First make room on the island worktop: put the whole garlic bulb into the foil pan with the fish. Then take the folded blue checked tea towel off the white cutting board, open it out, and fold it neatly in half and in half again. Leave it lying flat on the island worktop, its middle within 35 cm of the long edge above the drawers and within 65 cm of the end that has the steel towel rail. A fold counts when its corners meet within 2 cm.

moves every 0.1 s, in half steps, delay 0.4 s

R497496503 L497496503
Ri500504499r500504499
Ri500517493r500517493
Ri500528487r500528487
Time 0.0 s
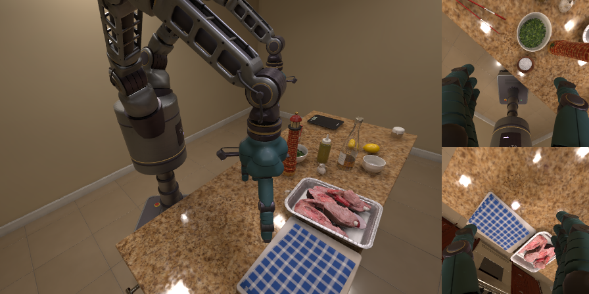C532 R526625364500600500502500600202t500381732i537616735m500616735r463616735e444475409 L567625526500600500498500400202t500620732i537383734m500383734r463383734e484471565

Ri500537478r500537478
Ri500527482r500527482
Ri500519485r500519485
Ri500510491r500510491
Ri500506495r500506495
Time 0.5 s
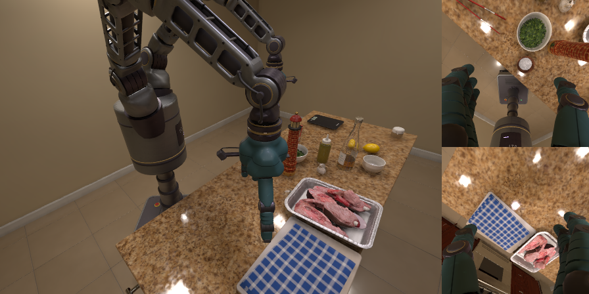C532 R526625364500600500502500600202t500381732i537638726m500616735r463638726e444475409 L567625526500600500498500400202t500620732i537383734m500383734r463383734e484471564

Rt500501500
R503496505500504500500t500506500m500494500
R513498513500508500500t500512500m500489500
R528502525500516497500t500511500m500489500
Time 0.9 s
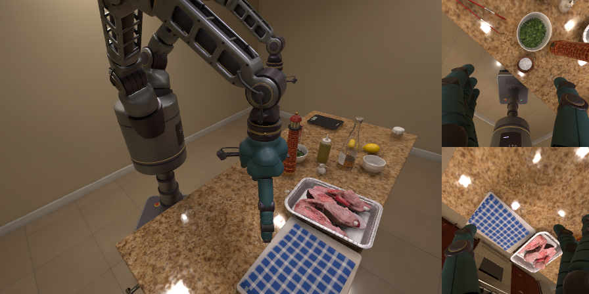C532 R526625364500600500502500600202t500380732i537662708m500616735r463662708e444475409 L567625526500600500498500400202t500620732i537383734m500383734r463383734e484471564

R548504539500526497500t500510499m500489499
R564506549500534497500t500507499m500489499
R571508552501536496500t500506500m500489500
R573508553501538496500t500506500m500488500
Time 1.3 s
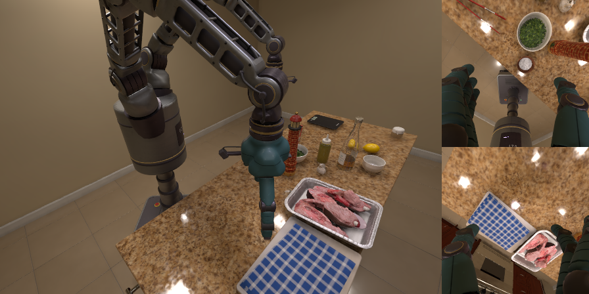C532 R528625366500600501506499600190t500389732i537664706m500607735r463664706e445476409 L567625526500600500498500400202t500620732i537383734m500383734r463383734e484471565

R570508554501538496500t500507500m500487500
R571508555501538496500t500508500m500488500 L496496502
R571508555504536495500t500508500m500488500
R573508553504536495500t500509500m500488500
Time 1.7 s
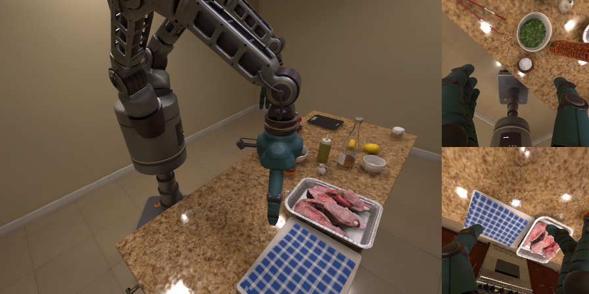C532 R542628375502600501532498595168t500398732i537664706m500594735r463664706e452478412 L567625526500600500498500400202t500620732i537383734m500383734r463383734e484471564

R570508554504538495500t500509500m500488500
R571508555502538494500t500510500m500488500
R570508554502536494500t500510500m500488500
R571508555504536495500t500510500m500488500
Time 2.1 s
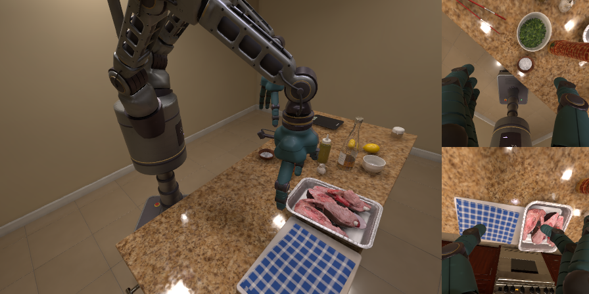C532 R558630387505600502559496581144t500407732i537664706m500579734r463664706e463482417 L567625526500600500498500400202t500620732i537383734m500383734r463383734e484471564

R571508552504538495500t500510500m500488500
R571508555504538495500t500510500m500488500
R571510555504536495500t500510500m500495500
R571508555505536494500t500510500m500495500
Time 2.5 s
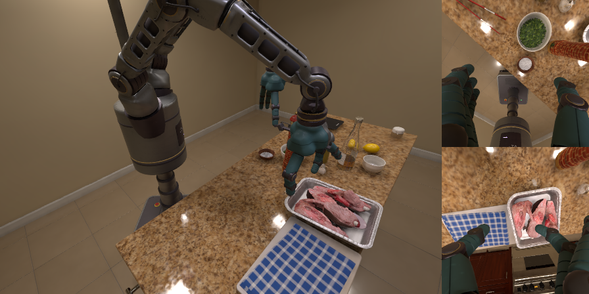C532 R574633398507600503580492560118t500417732i537664706m500564734r463664706e474487423 L567625526500600500498500400202t500620732i537383734m500383734r463383734e484471564

R571508552503536493500t500511500m500498500
R571508552505536494500t500511500
R571508555505538494500t500512500
R571510555505538494500t500500499m500498500
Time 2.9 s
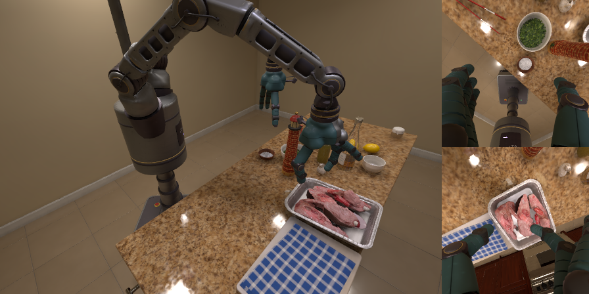C532 R590636409510599504594490533096t500429732i537664706m500553734r463664706e485494431 L567625526500600500498500400202t500620732i537383734m500383734r463383734e484471564

R570512556505536494500t500504499i500496504m500490498r500496504
R566514555507534495500t500503500i500499500m500499500r500499500
R565516560508534493500t500505500m500502500
R558524562509532495500t500505500i500501499m500505501r500501499
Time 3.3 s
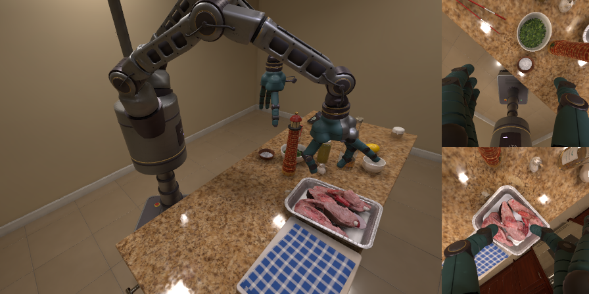C532 R606639420513599504599487504082t500441732i537664706m500551735r463664706e495502440 L567625526500600500498500400202t500620732i537383734m500383734r463383734e484471564

R551528567509528495500t500503500i500504496m500497500r500504496
R542536569511524496500t500507499i500501499m500488498r500501499
R533540570511520496500t500502500i500505496m500499500r500505496
R522548572514516496500m500505501
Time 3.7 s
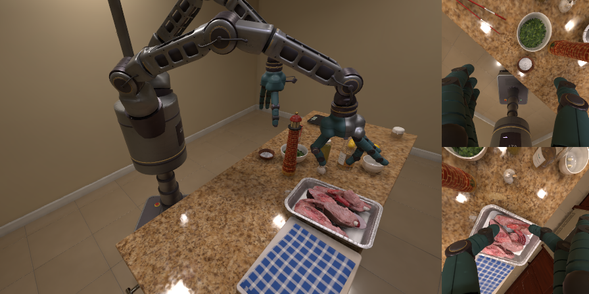C532 R621643432515599506596486476077t500444732i537658712m500549734r463658712e504514449 L567625526500600500498500400202t500620732i537383734m500383734r463383734e484471564

R511550573514512496500i500506494r500506494
R505550568513508497500i500504496r500504496
R501548565513506497500i500504496r500504496
R500538551510506498500i500504496r500504496
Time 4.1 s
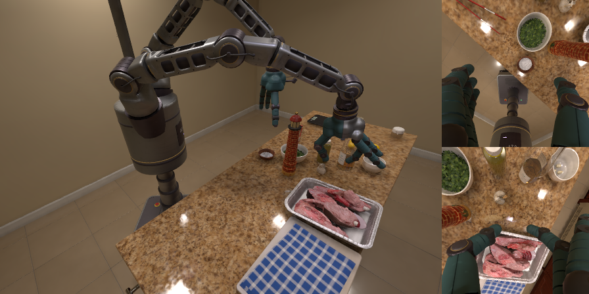C532 R630652447517598511590489458067t500448731i537659712m500544734r463659712e510527456 L567625526500600500498500400202t500620732i537383734m500383734r463383734e484471564

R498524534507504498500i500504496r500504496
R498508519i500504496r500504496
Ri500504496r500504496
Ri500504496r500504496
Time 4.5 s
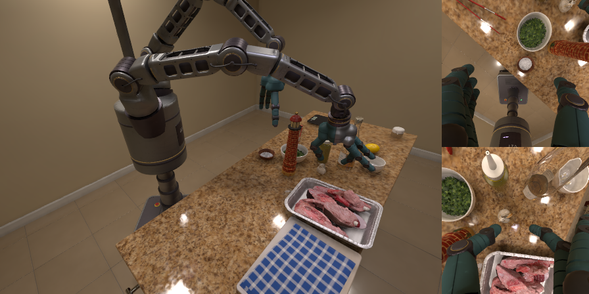C532 R632663462518597519587493451074t500448732i537660711m500550735r463660711e513535459 L567625526500600500498500400202t500620732i537383734m500383734r463383734e484471564

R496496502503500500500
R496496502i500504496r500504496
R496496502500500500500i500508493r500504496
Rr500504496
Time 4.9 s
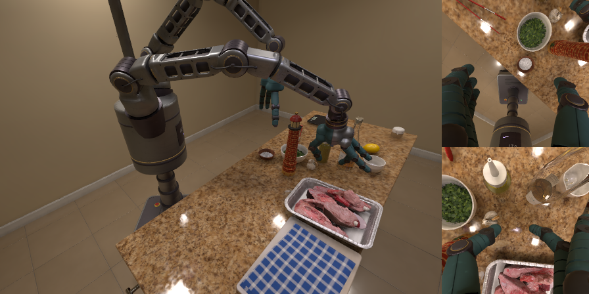C532 R632666465519596520586493450074t500448732i537657713m500550735r463657713e513537460 L567625526500600500498500400202t500620732i537383734m500383734r463383734e484471564

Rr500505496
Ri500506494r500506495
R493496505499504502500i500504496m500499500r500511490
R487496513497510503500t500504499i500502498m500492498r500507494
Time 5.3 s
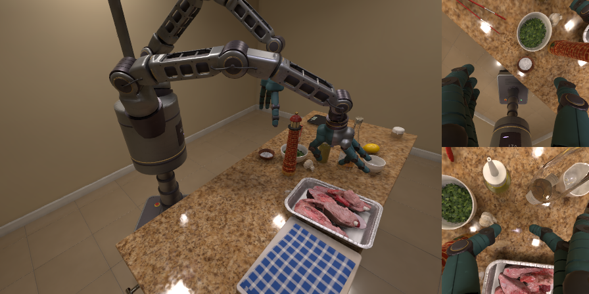C532 R632666465519596521586494450074t500448732i537657713m500550735r463654716e513537460 L567625526500600500498500400202t500620732i537383734m500383734r463383734e484471564

R478494524495518506500t500502500i500504496m500497500r500507493
R467492535490528510500t500503500i500504496m500495499r500505495
R464490538488536511500t500509499i500499500m500489498r500499500
R468492533488542511500t500501500i500505495m500499500r500505495
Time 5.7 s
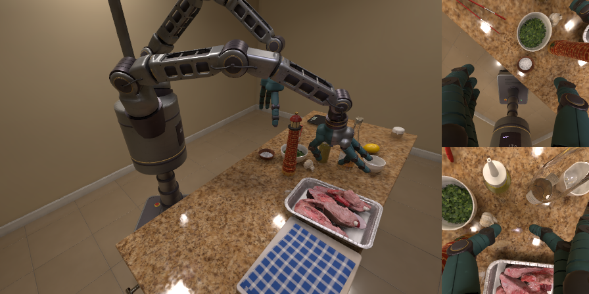C532 R632666465519596520585495448074t500448732i537660711m500549735r463657713e513537460 L567625526500600500498500400202t500620732i537383734m500383734r463383734e484471564

R476494524491542511500m500504501r500507494
R482498522492540509500t500497501i500512489r500512489
R485500519491540508500r500506494
R485500519492542507500i500506494r500505495
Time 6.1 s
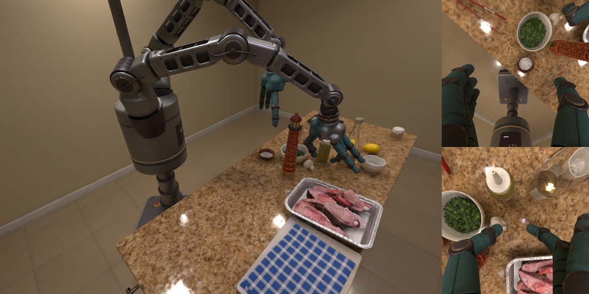C532 R626665471516598511571496430058t500453731i537655714m500540733r463655715e513527468 L567625526500600500498500400202t500620732i537383734m500383734r463383734e484471564

R486498517491542505500i500506494r500506494
R486500514492542504500i500506494r500506494
R487500516490540502500i500506494r500506494
R489502514490540502500i500506494r500506494
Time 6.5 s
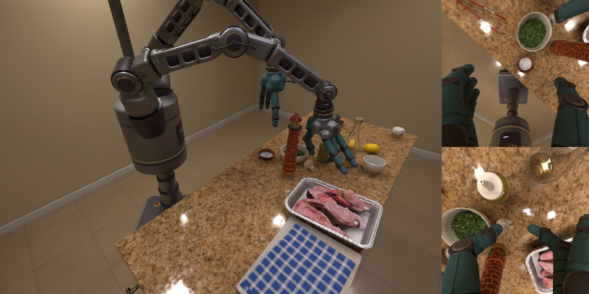C532 R623666475512599501545496411067t500451732i537661710m500546734r463659711e514524481 L567625526500600500498500400202t500620732i537383734m500383734r463383734e484471564

R490502515492540501500i500506494r500506494
R490502512491542498500i500506494
R487502513491542498500
R489500514488540498500r500507494
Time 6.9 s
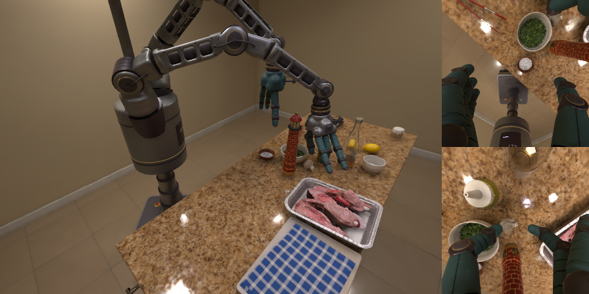C532 R620666477508599492514491401067t500451732i537659711m500546734r463658712e514525491 L567625526500600500498500400202t500620732i537383734m500383734r463383734e484471564

R491500511490534497500r500507494
R492500509493522497500
R493498502496512499500i500506494e505526504
hold
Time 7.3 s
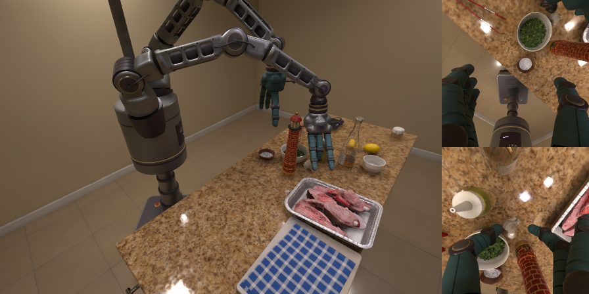C532 R618667479505599484481486403067t500451732i537659711m500546734r463658712e514528501 L567625526500600500498500400202t500620732i537383734m500383734r463383734e484471564

hold
Ri500506494
R497496503
hold
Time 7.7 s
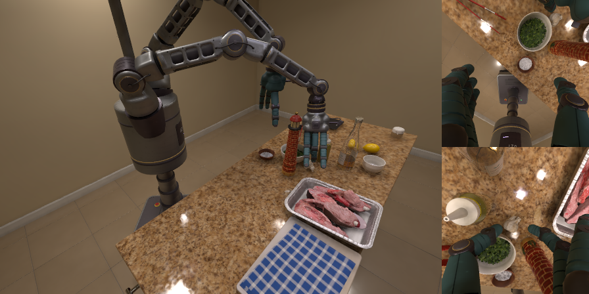C532 R617668480503598479466481408067t500451732i537658712m500546734r463664707e514531506 L567625526500600500498500400202t500620732i537383734m500383734r463383734e484471564

Ri500507494
R494494501
R493492502
hold
hold
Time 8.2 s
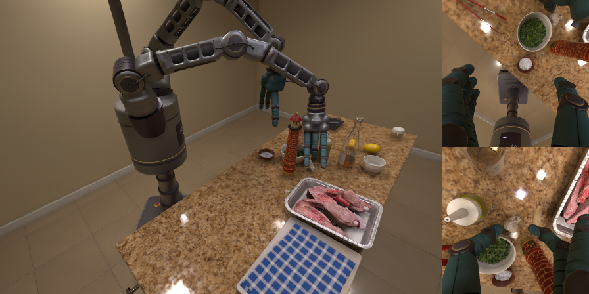C532 R617668480503598479467482408067t500451732i537657713m500546734r463664707e514531506 L567625526500600500498500400202t500620732i537383734m500383734r463383734e484471564

hold
L497498503t500499500i500501500m500501500r500501500
L494498511500504500500t500494500i500506500m500506500r500506500
R497498500500502500500 L490500522500512500500t500488500i500512500m500512500r500512500
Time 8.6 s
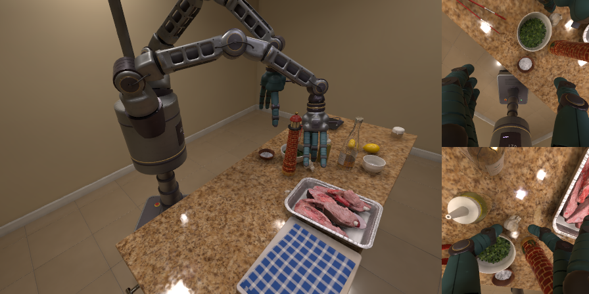C532 R617667481503598479467482408067t500451732i537664707m500546734r463664707e514530507 L567625526500600500498500400202t500620732i537383734m500383734r463383734e484471564

R496504502500504500500 L483502543500522500500t500489500i500512500m500512500r500512500
R495514503498506499500 L478504562500530500500t500490500i500511500m500511500r500511500
R493524505498510499500 L475506575498538499500t500493500i500511500m500511500r500511500
R492528507498510499500 L472508580500540500500t500494500i500511500m500511500r500511500
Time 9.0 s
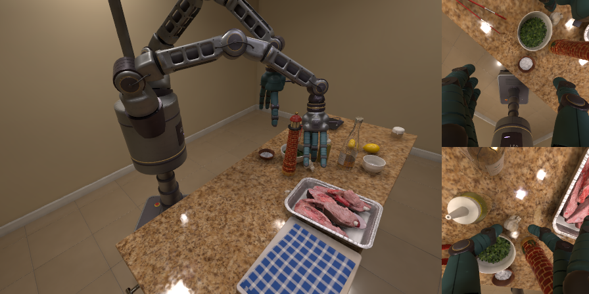C532 R617668480503598479467482408067t500451732i537664707m500546734r463664707e514530507 L567625527500600500496500400200t500616732i537387735m500388735r463388735e484471565

R493528505498508499500 L471508577500538503500t500494500i500511500m500511500r500511500
R496526502498506499500 L475504567500534503500t500493500i500511500m500511500r500511500
R496524499500506500500 L481502549502524501500t500492500i500511500m500511500r500511500
R496522499 L487500528502514501500t500491499i500511500m500511500r500511500
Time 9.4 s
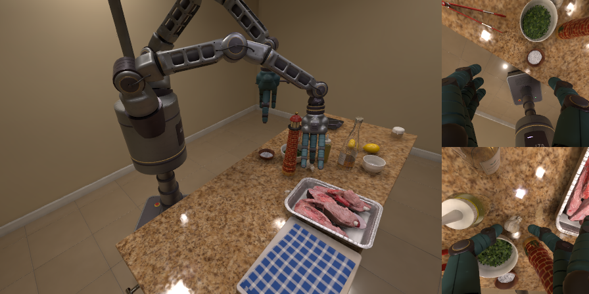C532 R616672481501598479461481410067t500451732i537664707m500546734r463664707e515534507 L562627541501600500471500404172t500604732i537403735m500403735r463403735e483468574

R497520497 L493498512t500491499i500511500m500511500r500511500
R496520499 Lt500491499i500512500m500512500r500512500
R497516500500500497500 Lt500490500i500512500m500512500r500512500
R497512500 Lt500489500i500512500m500512500r500512500
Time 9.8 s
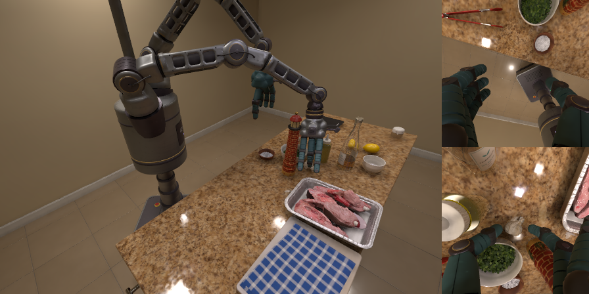C532 R616678481500597478456480412067t500451732i537664707m500546734r463664707e516541507 L558629553501600499449500414150t500595733i537417735m500417735r463417735e481465585

R497506500 Lt500489500i500512500m500512500r500512500
Lt500489500i500512500m500512500r500512500
L500498500t500489500i500512500m500512500r500512500
Lt500489500i500512500m500512500r500512500
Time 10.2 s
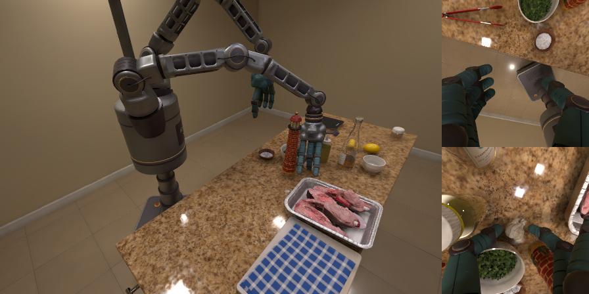C532 R616683482501598478456481412066t500452732i537664707m500546734r463664707e516544507 L558629554500600500449500414126t500585732i537431735m500431735r463431735e481465586

Rt500498501 Lt500488500i500505500m500505500r500505500
Rt500497501 Lt500488500i500505500m500505500r500505500
L497494500t500488500
Lt500488500
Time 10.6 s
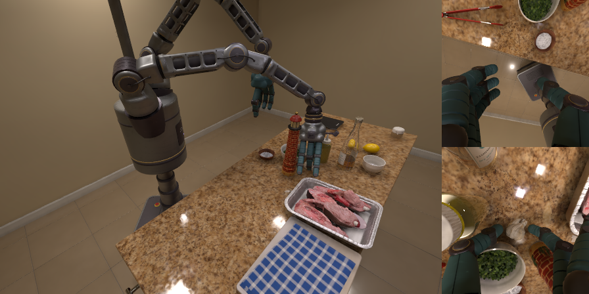C532 R616683482501598479456481412065t500452731i537664707m500546734r463664707e516544507 L558629554500600500449500414099t500572732i537445735m500445735r463445735e481465586

L497494500t500498500i500502500m500502500r500502500
Rt500496501 Lt500493499i500505499m500505499r500505499
Lt500496500i500501500m500501500r500501500
Lt500494499i500502499m500502499r500502499
